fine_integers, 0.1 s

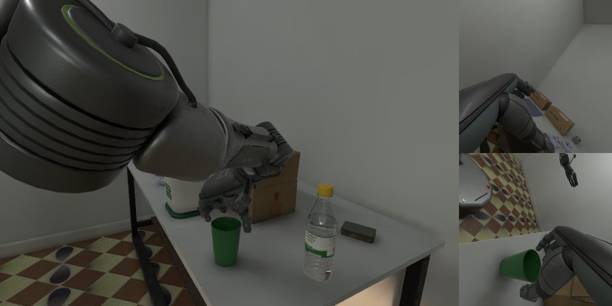R 484 -578 107, 40 -7 -91, 17 98 1, 60, tips 18 2 148, 18 109 149, 8 52 89, -12 48 79, -26 47 71. L 663 363 291, 55 -82 -17, -82 -50 -29, 114, tips 18 13 147, 25 -124 148, 5 -124 149, -15 -125 145, -33 -123 122. Camera -63 -742 407, 94 27 -22, 28 -96 2
48406,-57760,10717,2400,27125,-425,6018,1804,246,14798,1816,10868,14911,754,5219,8861,-1162,4788,7857,-2563,4651,7061,66264,36322,29104,17070,-12553,16879,11420,1790,1258,14702,2510,-12407,14843,474,-12448,14911,-1494,-12525,14467,-3342,-12296,12239

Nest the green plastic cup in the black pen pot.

48424,-57744,10258,2412,27123,-434,5981,1802,233,14800,1812,10846,14913,756,5221,8873,-1158,4820,7859,-2562,4720,6989,66234,36337,29120,17049,-12545,16898,11420,1790,1258,14702,2510,-12407,14843,473,-12447,14911,-1494,-12525,14467,-3342,-12296,12239
